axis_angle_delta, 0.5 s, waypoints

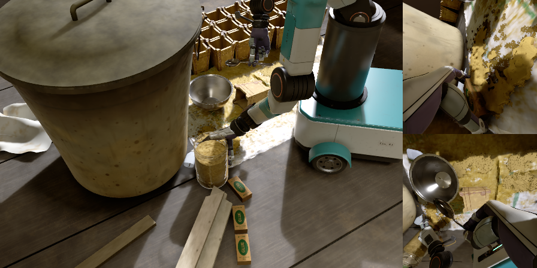R 318 -106 226, 3 95 -30, -10 -30 -95, 0, tips 15 41 121, 24 53 121, 6 55 122, -8 29 64, -17 31 56. L 401 212 23, 13 53 -84, -97 25 0, 93, tips 15 10 122, 24 -103 119, 7 -105 122, -9 -31 78, -18 -32 70. Camera 186 1193 1204, 18 -67 -72, -98 -21 -4

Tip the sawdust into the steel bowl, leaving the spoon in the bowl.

right position: 0.1 -0.1 0.0; rotation: -0.01 -0.23 -0.97 0.2; thumb: 0.1 1.2 -0.5; index: -0.1 -0.6 -0.3; middle: 0.0 -0.4 -0.2; ring: 0.0 0.0 -0.1; little: 0.0 0.0 0.1
left position: 0.1 -0.1 0.0; rotation: -0.03 -0.01 -1.00 0.1; thumb: 0.0 -0.1 0.0; index: 0.0 -0.1 0.0; middle: 0.0 0.8 0.0; ring: 0.0 0.0 -0.1; little: 0.0 0.0 0.0
